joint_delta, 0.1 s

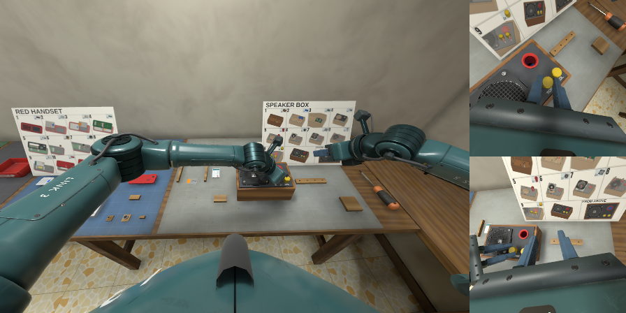R joints 55 76 -59 120 -122 52 35, 509 -299 213, 67 19 -71, 26 -96 -2, 40. L joints 77 6 -98 85 -124 45 36, 486 -161 121, 34 -54 -77, -83 -55 1, 21. Torso joints 433. Base. Head 0 43. Camera 112 0 564, 73 0 -68, 0 -100 0

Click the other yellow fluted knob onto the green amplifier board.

R500500500500500500500500 L490500496494490492501479
